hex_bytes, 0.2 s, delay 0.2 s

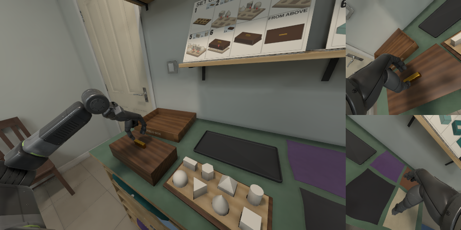R 465 145 23, 0 100 0, 56 0 83, 96, tips 15 -12 123, 21 106 124, 4 106 125, -13 107 122, -28 104 102. L -190 290 439, 0 100 1, -60 1 -80, 36, tips 15 -21 124, 23 -72 125, 7 -72 125, -10 -40 66, -21 -39 60. Base. Head 34 17. Camera 429, -4 43 90, 100 10 0

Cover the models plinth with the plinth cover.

80080080080080080000080080080080080080080080080080080080080080080080B80D86C800800800B147FD7AE7F380082880080A81B7F38008008007FD7FF7F3800800800800800
